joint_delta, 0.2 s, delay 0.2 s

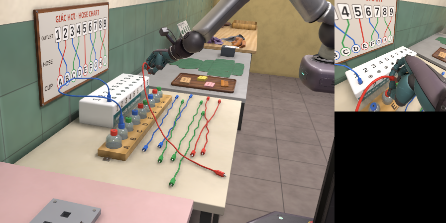R joints -17 54 0 85 80 -36 -7, 734 105 225, 56 19 -81, 50 -85 15, 0, tips 11 37 104, 19 57 107, 6 45 63, -11 43 55, -22 42 50. Torso joints 794. Base. Camera 368 1385 566, 19 -92 -35, -97 -23 6

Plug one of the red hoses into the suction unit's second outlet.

R530703501246435505707500t506517490i504482487m500500500r500500500l500500500 B500500500
